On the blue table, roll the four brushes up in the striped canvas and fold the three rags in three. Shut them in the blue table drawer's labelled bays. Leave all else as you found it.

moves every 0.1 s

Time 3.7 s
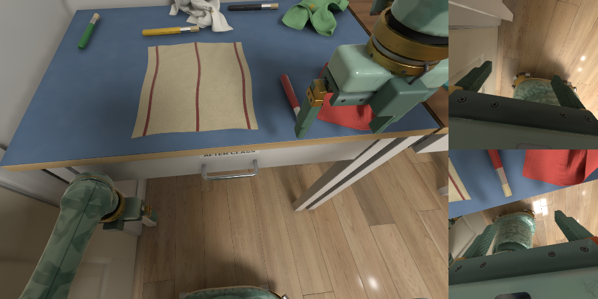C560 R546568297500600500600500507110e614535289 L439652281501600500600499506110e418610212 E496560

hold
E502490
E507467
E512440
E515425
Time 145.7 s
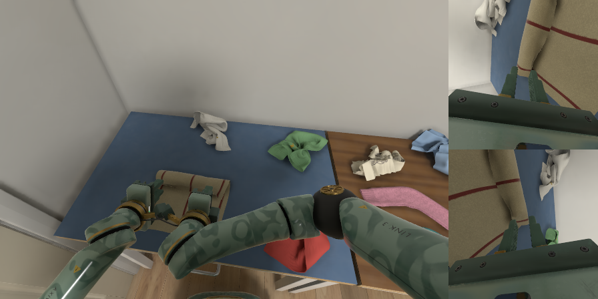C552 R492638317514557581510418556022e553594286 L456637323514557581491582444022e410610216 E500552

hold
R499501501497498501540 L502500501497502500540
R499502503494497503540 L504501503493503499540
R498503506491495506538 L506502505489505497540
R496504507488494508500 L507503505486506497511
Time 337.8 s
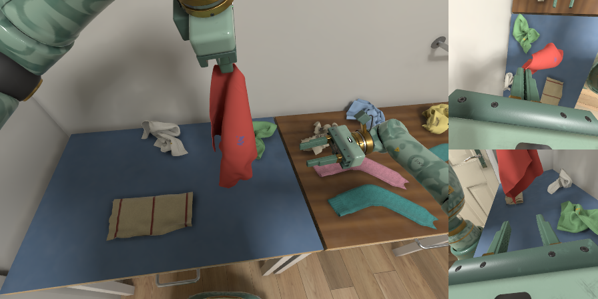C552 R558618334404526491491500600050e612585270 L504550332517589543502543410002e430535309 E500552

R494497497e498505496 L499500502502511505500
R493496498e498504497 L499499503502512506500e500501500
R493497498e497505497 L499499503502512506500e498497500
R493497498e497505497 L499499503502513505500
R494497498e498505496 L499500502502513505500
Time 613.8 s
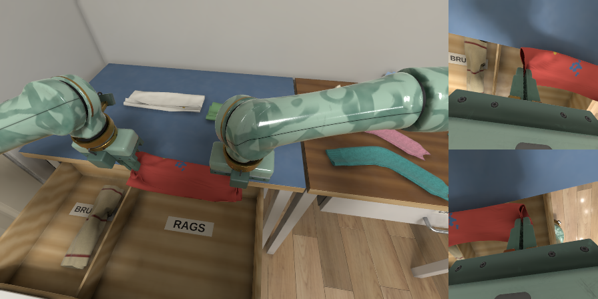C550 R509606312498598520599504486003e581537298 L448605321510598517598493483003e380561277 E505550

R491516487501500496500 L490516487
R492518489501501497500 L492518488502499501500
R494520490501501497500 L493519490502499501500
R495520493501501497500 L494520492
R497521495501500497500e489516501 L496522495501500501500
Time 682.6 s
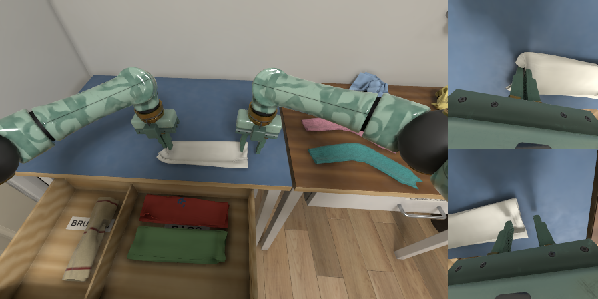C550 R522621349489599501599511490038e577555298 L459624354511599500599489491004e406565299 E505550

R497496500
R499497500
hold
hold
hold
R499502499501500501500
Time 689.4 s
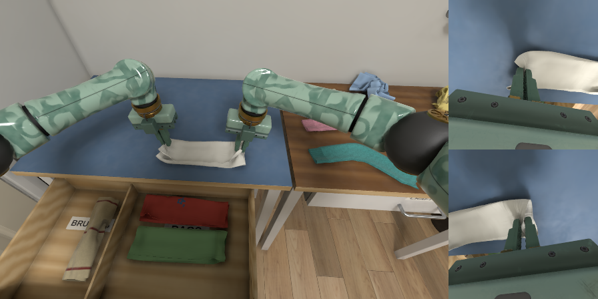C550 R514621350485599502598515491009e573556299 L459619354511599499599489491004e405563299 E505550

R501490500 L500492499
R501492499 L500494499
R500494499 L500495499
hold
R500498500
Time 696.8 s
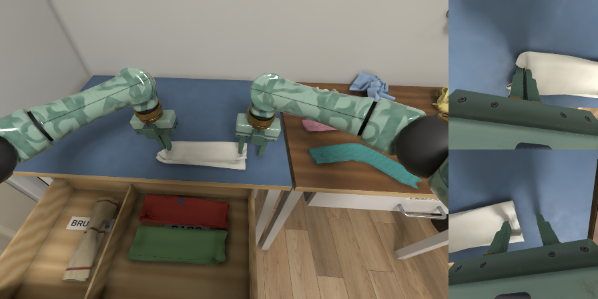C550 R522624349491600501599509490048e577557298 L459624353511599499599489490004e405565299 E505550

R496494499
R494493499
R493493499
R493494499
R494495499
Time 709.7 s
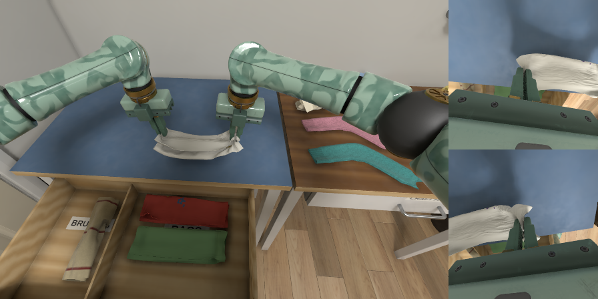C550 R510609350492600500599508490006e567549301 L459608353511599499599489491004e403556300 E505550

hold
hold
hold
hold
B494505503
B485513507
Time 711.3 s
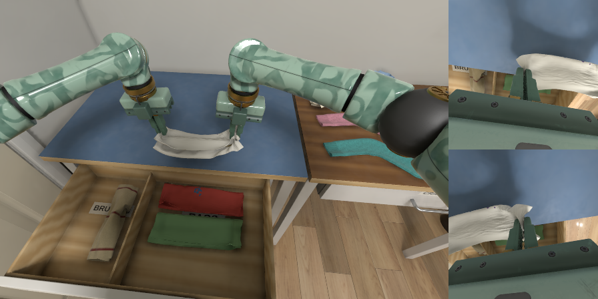C550 R510608349491600500599509491006e567549301 L459607353511599499599489491004e403556300 E505550

hold
hold
hold
R500495499e499498499 L500495499e500493499
R500486499e497493496 L500487499e500482498
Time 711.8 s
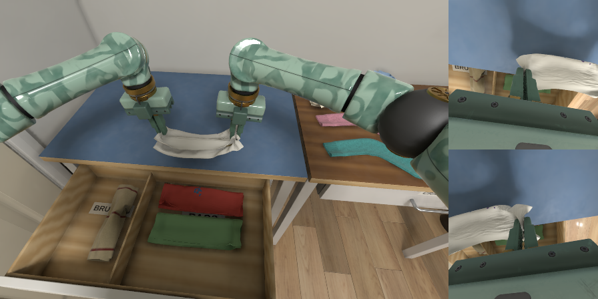C550 R510608350491600500599509491006e567549301 L459606353511599499599489491004e403556300 E505550

R500479499501500500500e495487493 L500479499e502474497
R500479498e493486492 L500478499e504473496
R500485499e492490493 L500484499e503479496
R499494500e494499496 L500494500e502489498
Re497504499
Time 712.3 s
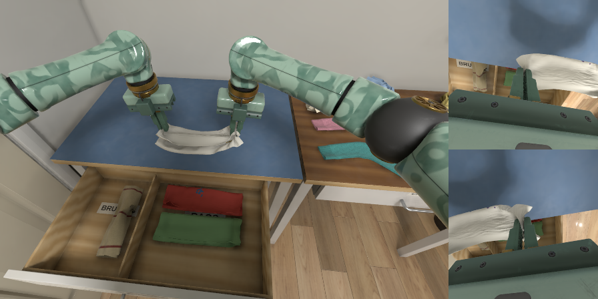C550 R510608354491600501599509491006e565553301 L459607357511599499599489491004e405553303 E505550

hold
R500499500500500500500
hold
R500499499 L500499499
hold
hold
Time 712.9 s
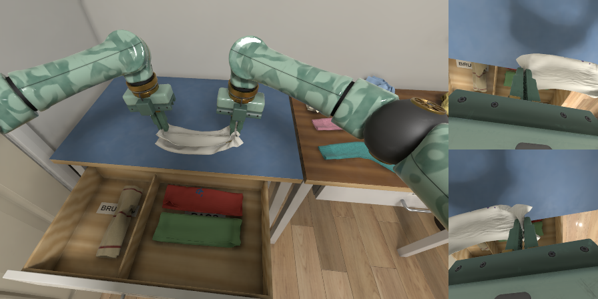C550 R510608353491600500599509491006e564553301 L459607357511599499599489491004e405553303 E505550

R500499494 L499500494
R499499487 L498500487
R498500479 L498500480
R497501474 L497500475
R498501472499500499500 L496500473500500501500
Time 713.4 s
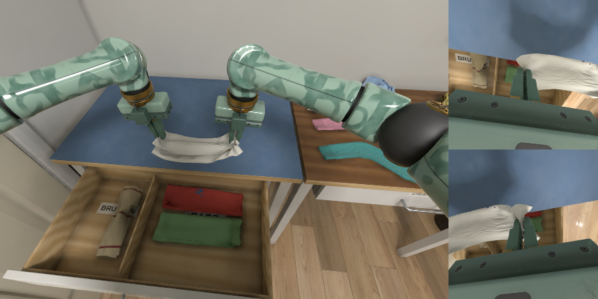C550 R509609346491600501599509491006e570554300 L458607350511599500599489491004e399553300 E505550

R498501471 L497500473
R497500471 L497501473
R498501472 L497501473
R498500472 L497500473499500501500
R497500472 L496500473
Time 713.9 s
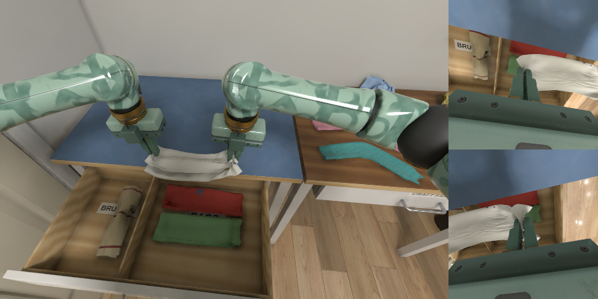C550 R508609329492600501599508491006e577554299 L457608334510600499599490491004e391552294 E505550

R497501472499500499500 L496501473
R497501473 L497502473
R498502473 L497502474500500501500
R498502473 L497503474
R498504473 L497504474
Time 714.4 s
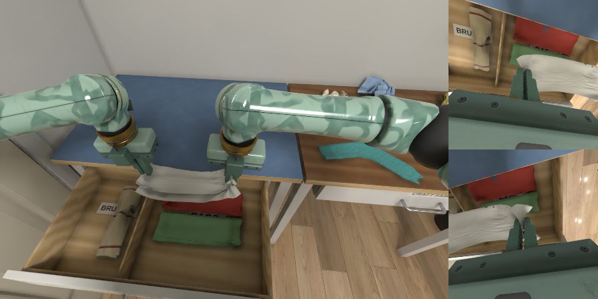C550 R506610315492600500599508490006e580553299 L455609320509600500599491491004e385552288 E505550

R497506474499500499500e500505499 L496506474499501501500
R497508474498499499500 L496508474498500501500
R498509474497499499500 L497510475497500501500
R498511474497500500500 L497511475497500501500
R497512475497500500500 L496512475497500501500
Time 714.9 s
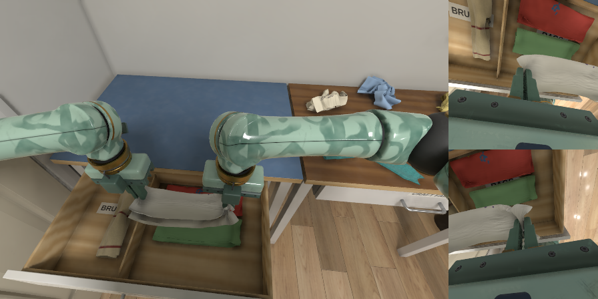C550 R504615301493600496599507490006e580556298 L453614306508600496599492491004e381553283 E505550

R497513475497500499500 L496513475497500501500
R497513475497500499500 L496513476497500501500
R498514476497500500500e497514497 L497514476497500501500
R498515478497500500500e498516496 L497515478497500501500
R498517480497500500500 L497517481
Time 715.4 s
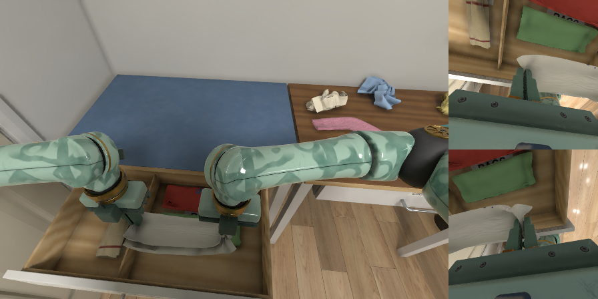C550 R502623289493599491599506490006e578563297 L451622294506599491599493492004e378556279 E505550

R498519483 L497519483498500501500
R499520487499499500500 L498520486
R500522490499500500500 L498522490499500500500
R500525493499500500500 L499525493
R500526495 L499527495
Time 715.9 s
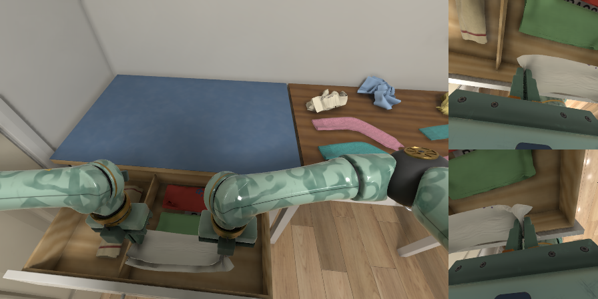C550 R502635283493599489599505490006e577571294 L450635288506599488599493492004e378562276 E505550

R500528496 L499527497499500501500
R500528497499500500500 L499527497
R500527497e499520489 L499527497
R500525498e500519489 L499526497
R501525498 L499525498
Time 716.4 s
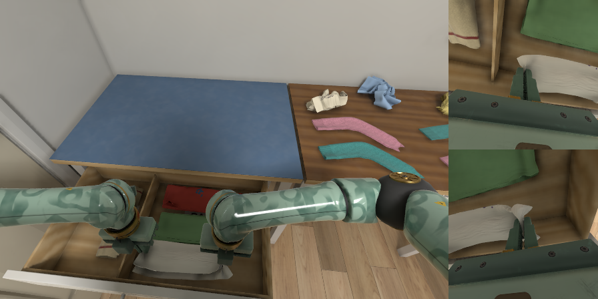C550 R502648281494599487599505490006e576581289 L450648286506599487599493492004e381569275 E505550

R501525498 L499524498
R500521498 L499520498
R500514499 L499514498
R501507500 L499507499
R501502500
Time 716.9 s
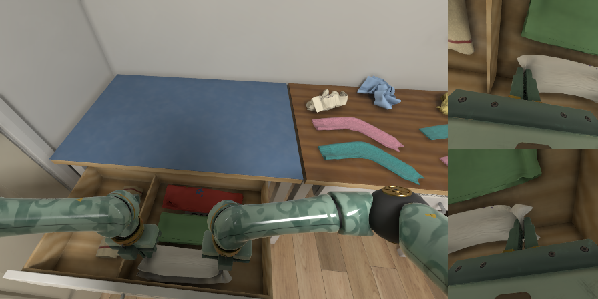C550 R502658280494599488599505490006e575587285 L450657286506599487599493492004e382573274 E505550

hold
hold
R500502500501500500500 L500502501
R500505501 L500505501501500500500
R500508501501500500500 L500508500
R500510500502500499500 L500509500502500500500
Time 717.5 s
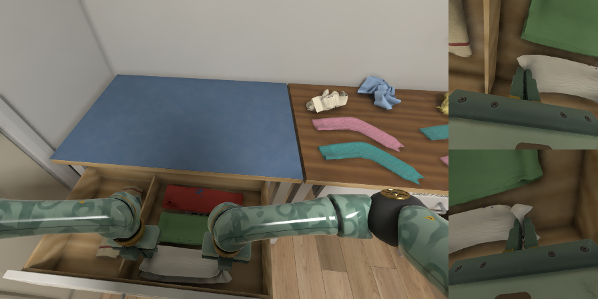C550 R502660281493599489599506490006e575588284 L450659286506599488599493492004e383574274 E505550

R500511500 L500510500
R500511501502500500500 L499511500502500500500
R500511501502500500500 L499511500502500500500
R500511500502500500500 L500510500502500500500
R500508500502500500500 L500508500
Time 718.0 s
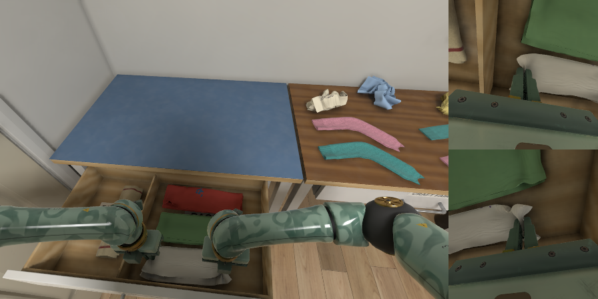C550 R502667281494600493599505490006e574591282 L450666286506599492599493491004e384577273 E505550

R500506501502500500500 L500506500501500500500
hold
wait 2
R501500500 L500500500
R501501499 L500501500
R500502499 L500502500
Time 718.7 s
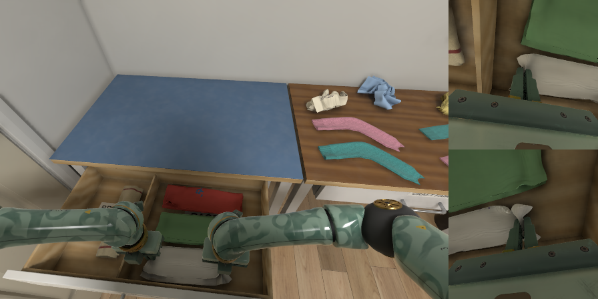C550 R502668281494600494599505490006e573592281 L450667286507599492599493491004e384578273 E505550

R500502500 L500503499
R500502500 L500502499
R501502500 L500502500
R501502499 L500502500
R500500500 L500500500
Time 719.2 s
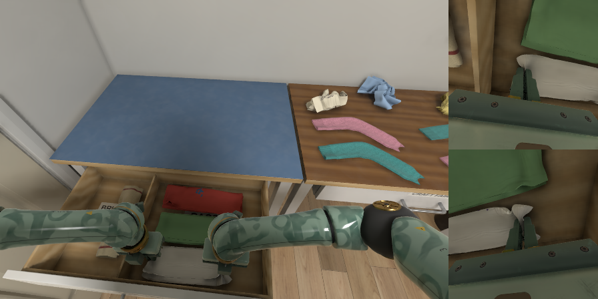C550 R502669281494600494599505490006e573592281 L450669286507599492599493491004e385579273 E505550

R500499500
hold
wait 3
R501500500500500500528
R502500499500500499500
R504499499500499498500
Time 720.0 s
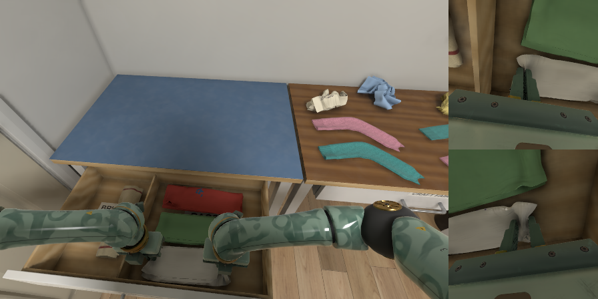C550 R502669281494600494599505490034e573592281 L450668286506599492599493491004e385579273 E505550

R505499499500499497500
R507500499499500497500
R508500498499500496500
R509499499500499496500
R508499499500499497500
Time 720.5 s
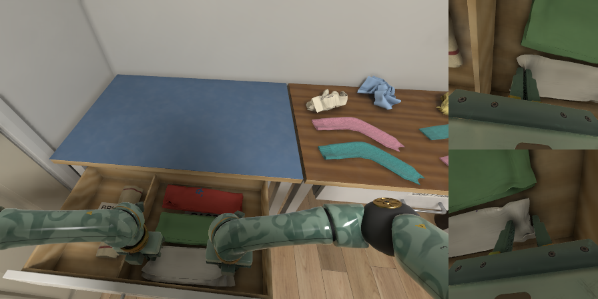C550 R506669281501600493600499491034e573591282 L450668286506599492599493491004e385579273 E505550

R508499499500500497500
R507498499499500497500
R506497499
R505495500500500499500
R503494500
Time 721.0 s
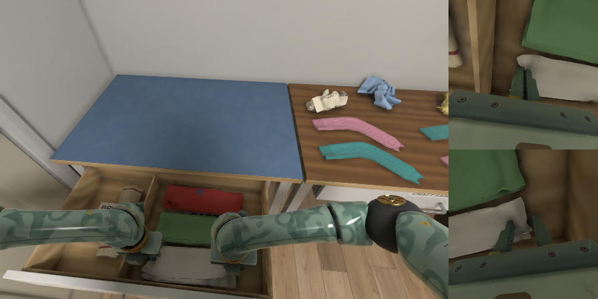C550 R509668280504600492600495491034e575590283 L450668286506599492599493491004e385579273 E505550

R502493499
R502493499
R501492499
R501493500
R501494500
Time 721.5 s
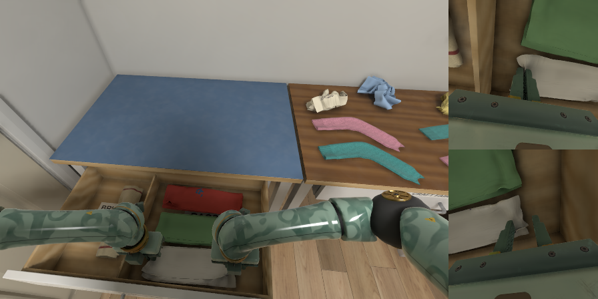C550 R510664280504600493599495491034e576588284 L450668286506599492599493491004e385579273 E505550

R501496500
hold
R500499499
hold
hold
R499501501500500500479
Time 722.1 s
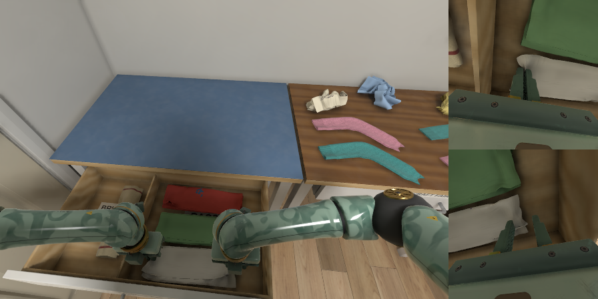C550 R510663280504600492599495491034e577587284 L450668286506599492599493491004e385579273 E505550

R497502502499500500500
R496503502498500501500
R495504503498500502500
R495505504498500502500
R495505503498500502500
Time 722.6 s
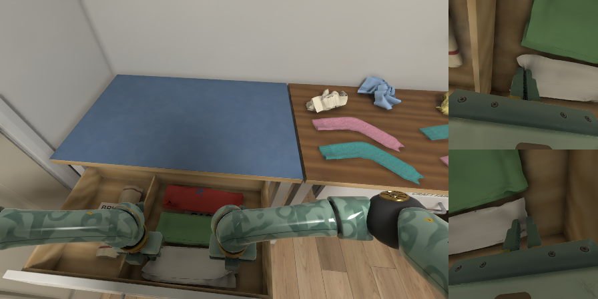C550 R508665282502599489600497491013e575588284 L450668286506599492599493491004e385579273 E505550

R496506502498501502500
R498507501498500502500
R499507499499500502500
R500507498
R500505496499500501500
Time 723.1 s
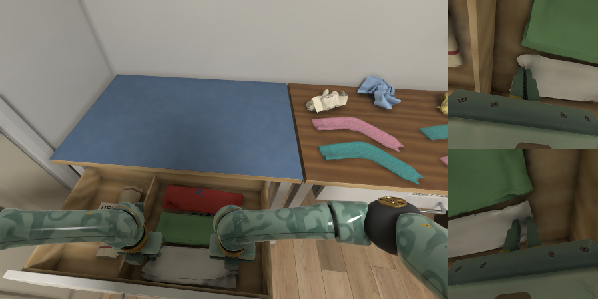C550 R507669282499599487600499491013e575591282 L450668286506599492599493491004e385579273 E505550

R499503494
R499501492
R499500491499500500500
R499500491
R499500491
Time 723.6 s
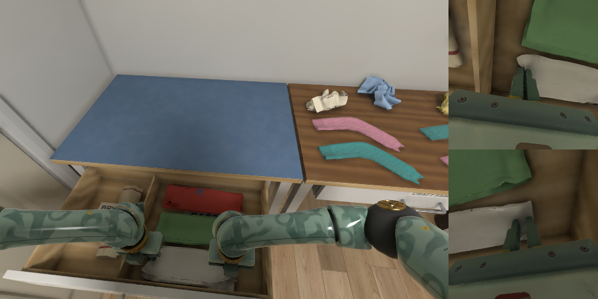C550 R506670278499599485600500491013e575592281 L450668286506599492599493491004e385579273 E505550

R499500491
R499500492501500500500
R500500493
R500500495
R500500497
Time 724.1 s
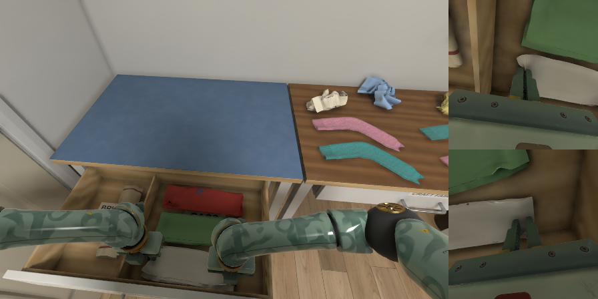C550 R506670274499599486600500491013e575593280 L450668286506599492599493491004e385579273 E505550

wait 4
R500501500
hold
R500501499
R500501499
hold
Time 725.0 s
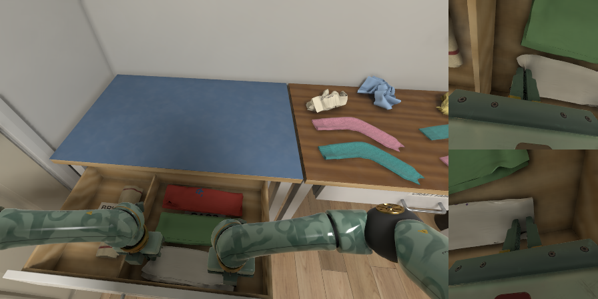C550 R506670274499599486600500491013e575593280 L450668286506599492599493491004e385579273 E505550

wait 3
R500501499
hold
hold
L498499500500500500525
L496499500500501501500
L495499500
L494499500499500501500
L493499501499500501500
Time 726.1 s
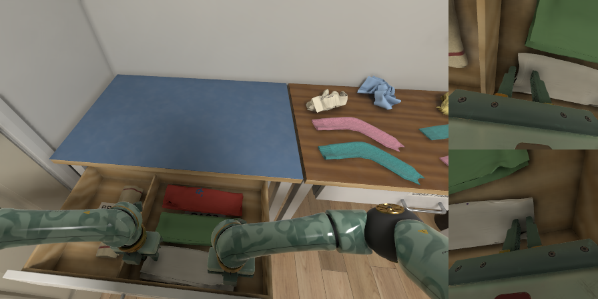C550 R506670274499599486600500491013e575593280 L448668286505600492599494491029e384578273 E505550

L492499501
L493499501500500501500
L493499501
L493498501500500501500
L494498500500500501500
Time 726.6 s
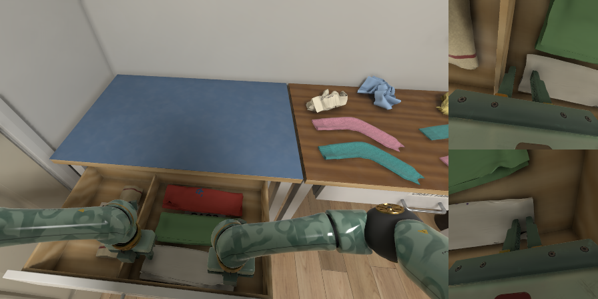C550 R506670274499599486600500491013e575593280 L444668287504600491599495491029e382576272 E505550

L497496500500500501500
L498494500
L499493501
L500493501
L500492501
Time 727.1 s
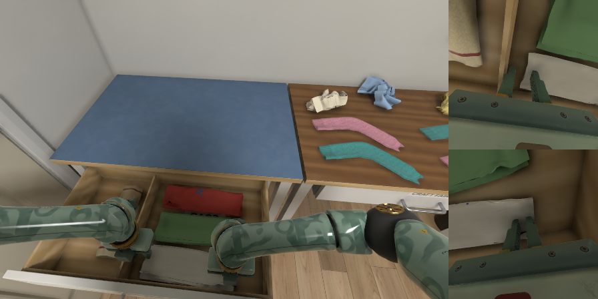C550 R506670274499599486600500491013e575593280 L444665287503600491599496490028e382575272 E505550

L501492500
L501494500
L501496500
hold
hold
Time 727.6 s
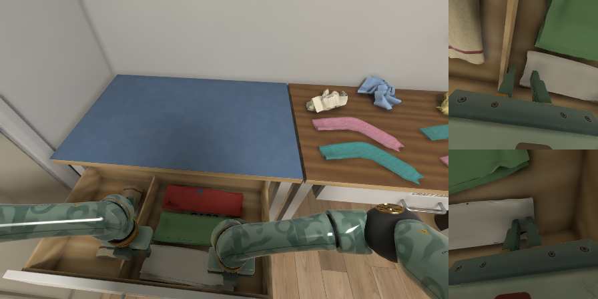C550 R506670274499599486600500491013e575593280 L444662287503600491600496491029e381574272 E505550

hold
R500501500
R500501502
R500501503
R501500504
R501500505
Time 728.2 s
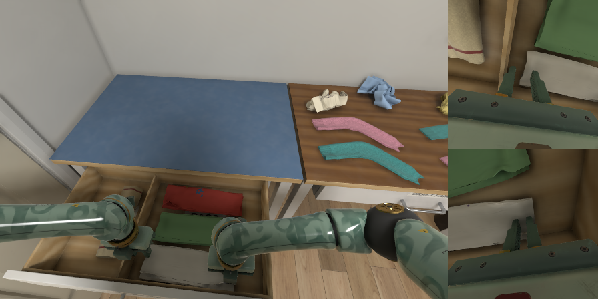C550 R506670275499599486600500491013e575593280 L444662287503600491600496491029e381574272 E505550

R501501505
R500501505
R500500505
R501500505
R501501504
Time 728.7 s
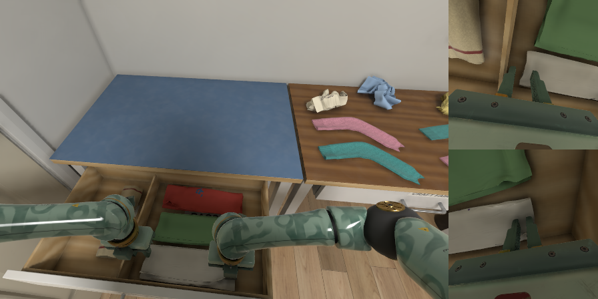C550 R506670278499599485600500491013e575592281 L444662287503600491599496491029e381574272 E505550

R500501503
R500500502501500500500
hold
hold
hold
L505499499500500500540
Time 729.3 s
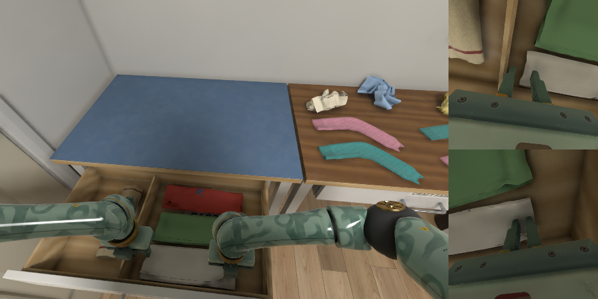C550 R506670279499599486600500491013e575592281 L444662287503600491599496491029e381574272 E505550

L511500498500500501540
L517500497500500501531
L517501496500500502500
L523501495500500501500
L524501496500500501500
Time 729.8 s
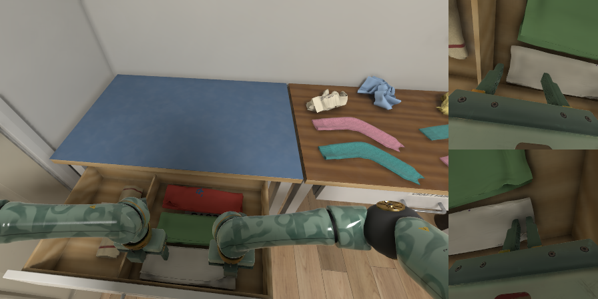C550 R507670279499599486600500491013e575592281 L453663286501600491600498491071e387579276 E505550

L523502496500500501500
L522504496501500501500
L520508496
L518512496500500501500
L513512496
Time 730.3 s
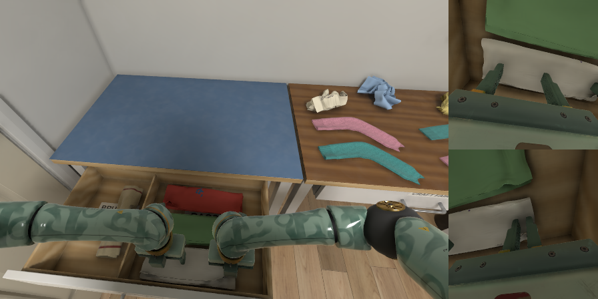C550 R506670279499599486600500491013e575592281 L464666284499600492600500491071e397586280 E505550

L509509498
L504505499
L502501499
hold
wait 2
L500501500
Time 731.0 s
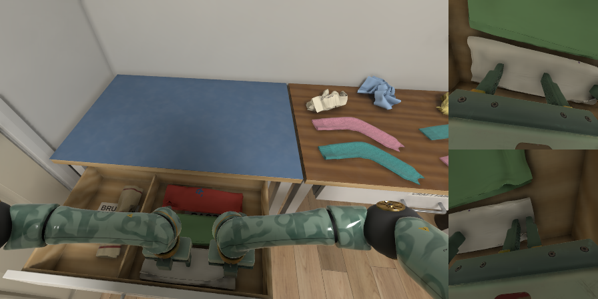C550 R506670279499599486600500491013e575592281 L467669283499600492600500491071e399588280 E505550

hold
L500501499
L499502499
hold
L500502500
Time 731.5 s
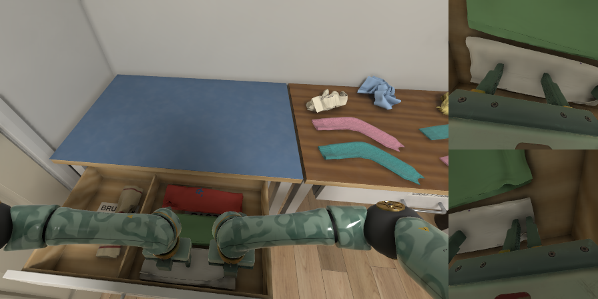C550 R506670279499599486600500491013e575592281 L467670283499600492600500491071e400588280 E505550

hold
L500501500
L500502500
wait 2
R500499499499500500500
R500498499
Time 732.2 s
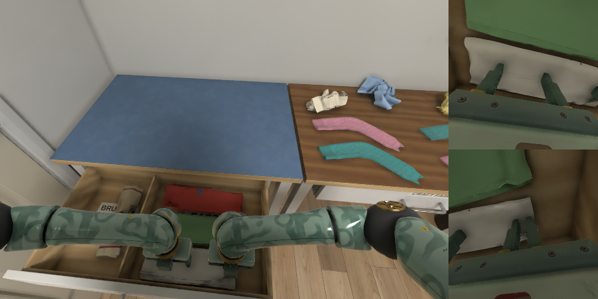C550 R506670279499599486600500491013e575592281 L467670283499600492600500490071e400589280 E505550

R500498498499501500500
R500498496498501500500
R500498494
R500499494
R499500494499500500500
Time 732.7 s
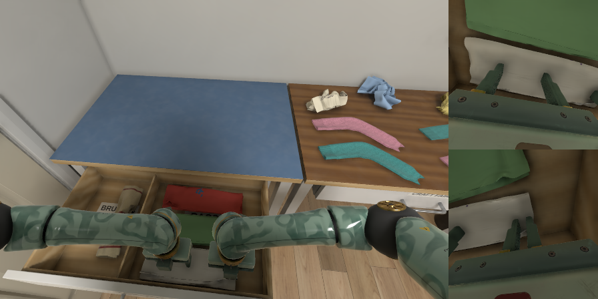C550 R506669276499599484600499490013e575592281 L467670283499600492600500490071e400589280 E505550

R499500494
R499500493
R499500493
R500500494502500500500
R500500495
